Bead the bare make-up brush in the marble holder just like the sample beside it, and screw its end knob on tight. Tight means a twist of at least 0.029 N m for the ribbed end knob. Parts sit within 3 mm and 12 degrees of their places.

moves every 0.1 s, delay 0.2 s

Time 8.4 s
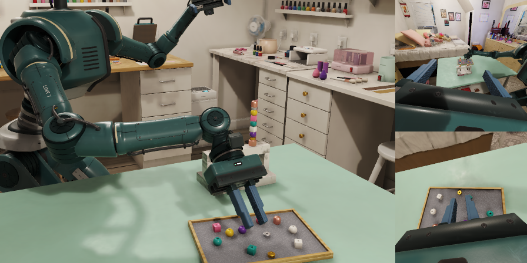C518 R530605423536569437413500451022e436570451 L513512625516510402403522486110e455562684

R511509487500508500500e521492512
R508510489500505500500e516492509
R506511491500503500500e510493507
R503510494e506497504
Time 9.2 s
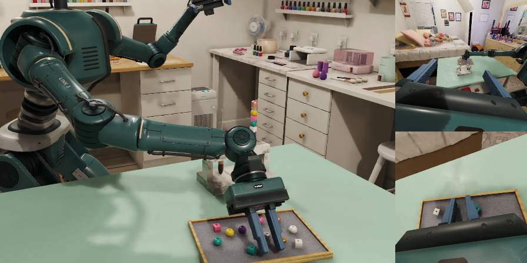C518 R536613414525569432406499465022e448564457 L513512625516510402403522486110e455562684

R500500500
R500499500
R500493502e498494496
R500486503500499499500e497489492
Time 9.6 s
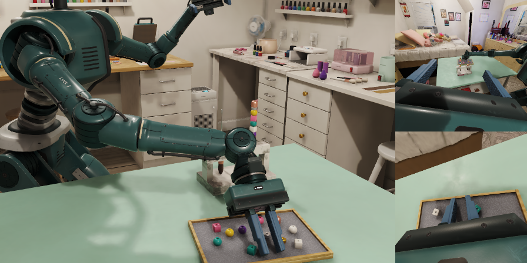C518 R536614414525569432407500465022e448564457 L513512625516510402403522486110e455562685

R500480505500496499500e493486488
R500479507500493500500e489486486
R500487507500490501500e488491487
R501496507500488500500e487496488
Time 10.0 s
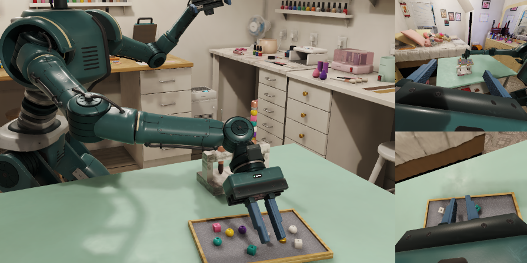C518 R536607416529569433408500461022e447560454 L513512625516510402403522486110e455562685

R501501506500488500500
R501501506500488500500
R501500506500487500500
R501500506500487500500
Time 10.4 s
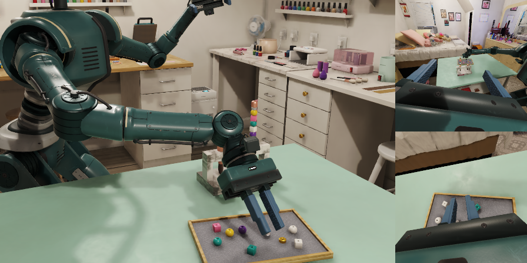C518 R536605419540569439416500445022e441557449 L513512625516510402403522486110e455562684

R501500506500487500500
R501501507500487500500
R502501507500487500500
R501500507500488500500
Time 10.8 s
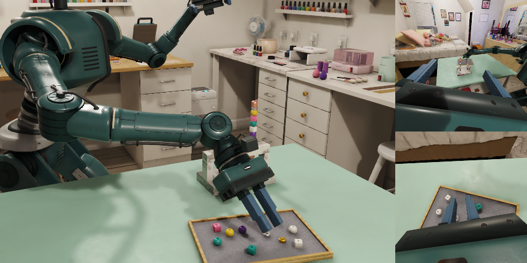C518 R536605422551569448429500430022e435557445 L513512625516510402403522486110e455562684

R501500507500488500500
R500501506500487500500
R500501507500487500500
R501500507500488500500
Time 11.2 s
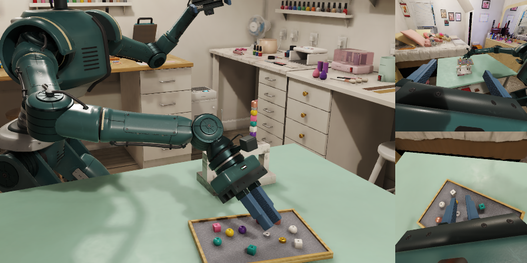C518 R537605425560569459443500418022e431556443 L513512625516510402403522486110e455562684

R501500507500488500500
R500501507500488500500
R500501506500490500500
R500500504500493500500
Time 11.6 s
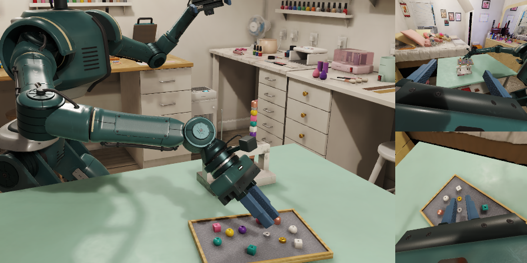C518 R537605428566569470460500409022e427554441 L513512625516510402403522486110e455562684

hold
hold
hold
R505505499
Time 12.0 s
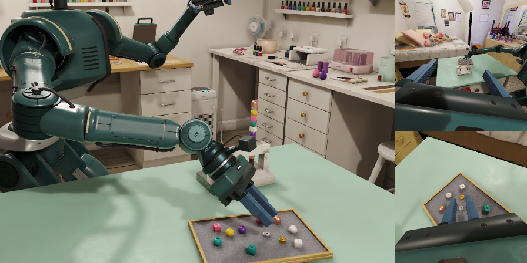C518 R537605430569569476468500405022e426554440 L513512625516510402403522486110e455562684

R510510497
R513514495
R514515495
R510514496
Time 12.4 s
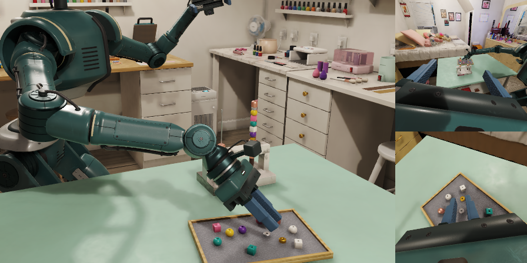C518 R540608429569569476467500405022e428555441 L513512625516510402403522486110e455562684

R506511498
R502506499
hold
hold
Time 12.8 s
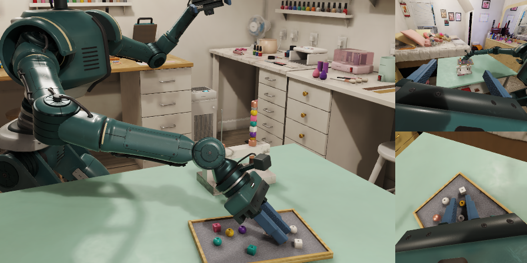C518 R544614427569569476467500405022e433558444 L513512625516510402403522486110e455562684

hold
R500500500500500500488
hold
hold
hold
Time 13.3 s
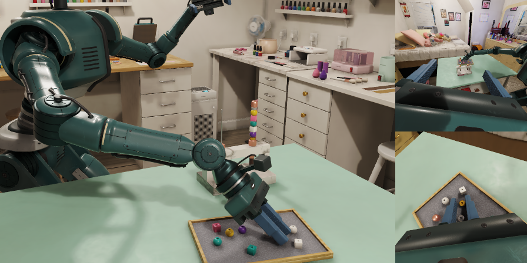C518 R544614427569568476467500405016e433558445 L513512625516510402403522486110e455562684

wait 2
R500497500
R500491500
R498481502500499500500
R495472507500497500500
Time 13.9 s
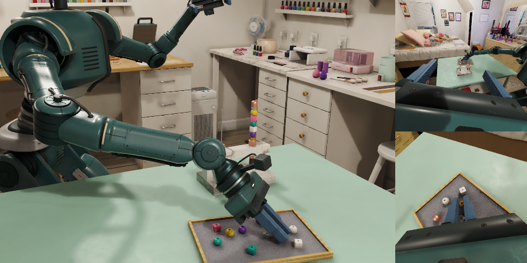C518 R544613427569569476467500405013e433558445 L513512625516510402403522486110e455562684

R491468515500495500500
R486471525500492500500
R482473532500490500500
R479474537500489500500
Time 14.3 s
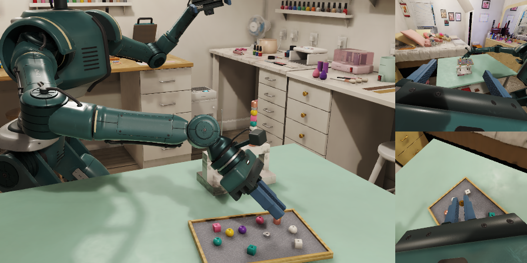C518 R541601432570568480473500404013e429554441 L513512625516510402403522486110e455562684

R477474539500488501500
R477474540501488501500
R477473540501488500500
R477474540500487500500
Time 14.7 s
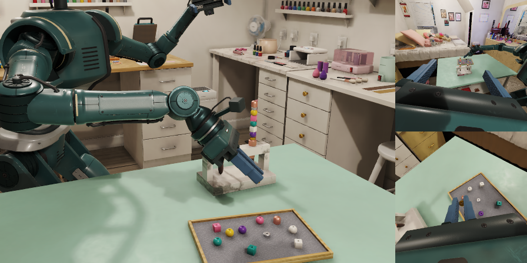C518 R531589448572569492489499401013e420549437 L513512625516510402403522486110e455562684

R477475540500487500500
R478474540500488500500
R477474539500488500500
R477474539500488500500
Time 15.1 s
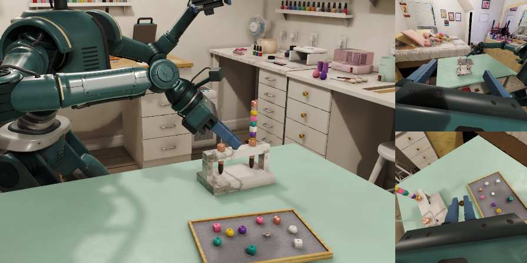C518 R521578466573568505507500400013e412544435 L513512625516510402403522486110e455562684

R478475538500488500500
R480477535500489501500
R483482528501491501500
R489488519501494500500
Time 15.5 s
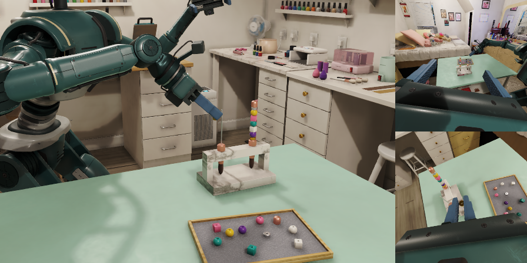C518 R511567482571568517525499403013e409541434 L513512625516510402403522486110e455562684

R495493510500497500500
R498497504
hold
hold
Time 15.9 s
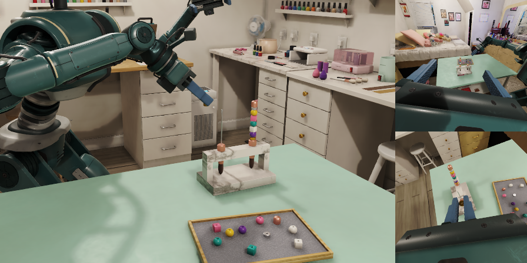C518 R507562489569569523532500405013e409540434 L513512625516510402403522486110e455562684

R505502502
R510503505e511499501
R514504507e516501503
R515503508
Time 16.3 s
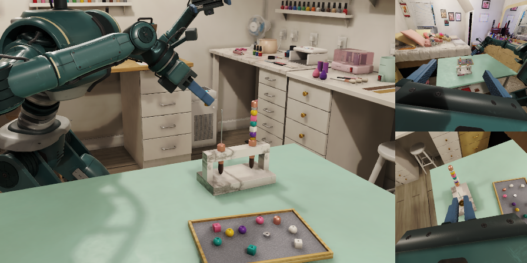C518 R508562490569569523532500405013e410541434 L513511625516510402403522486110e455562684

R514505508
R514505508
R510506506
R505507503
